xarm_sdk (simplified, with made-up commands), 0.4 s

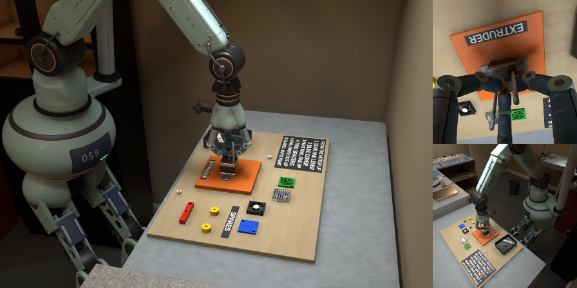R 457 139 83, 0 -1 -100, 34 94 -1, 9, tips 0 -12 132, 11 7 131, -10 6 132. Base. Camera 1110 -698 717, -56 67 -49, 78 63 -3
arm.set_servo_cartesian([456.6, 139.1, 82.9, -179.5, 0.3, 160.2])
arm.set_gripper_position(51)
arm.move_thumb(0.0, -12.3, 131.6)
arm.move_index(11.0, 6.6, 131.4)
arm.move_middle(-10.3, 5.7, 131.8)
base.move(0.0, 0.0, 0.0)

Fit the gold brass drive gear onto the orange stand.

arm.set_servo_cartesian([457.2, 138.6, 81.6, -180.0, 0.3, 158.4])
arm.set_gripper_position(45)
arm.move_thumb(0.0, 5.8, 117.2)
arm.move_index(-12.4, -7.4, 108.0)
arm.move_middle(13.3, -8.2, 107.5)
base.move(-0.1, 0.1, 0.0)
